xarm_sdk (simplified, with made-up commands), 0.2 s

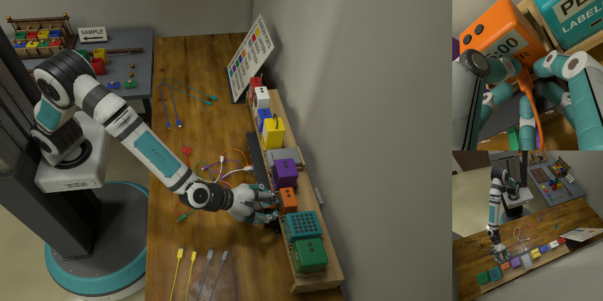R 703 -303 104, 87 1 -49, -49 -1 -87, 31, tips 0 -24 147, 22 -7 146, 14 19 147, -14 19 146, -22 -8 147. Base. Camera 509 -710 906, 9 62 -78, 99 -13 1
arm.set_servo_cartesian([702.9, -302.7, 103.9, -119.4, 0.0, -89.4])
arm.set_gripper_position(168)
arm.move_thumb(0.0, -23.8, 146.6)
arm.move_index(22.3, -7.2, 146.4)
arm.move_middle(14.1, 19.0, 146.9)
arm.move_ring(-13.8, 18.9, 146.3)
arm.move_little(-22.3, -7.6, 146.6)
base.move(0.0, 0.0, 0.0)

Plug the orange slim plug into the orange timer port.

arm.set_servo_cartesian([698.8, -302.5, 115.7, -119.4, 0.0, -89.4])
arm.set_gripper_position(194)
arm.move_thumb(0.0, -28.2, 147.5)
arm.move_index(24.0, -8.1, 146.4)
arm.move_middle(14.6, 19.3, 147.0)
arm.move_ring(-14.6, 20.4, 146.3)
arm.move_little(-24.1, -7.4, 146.7)
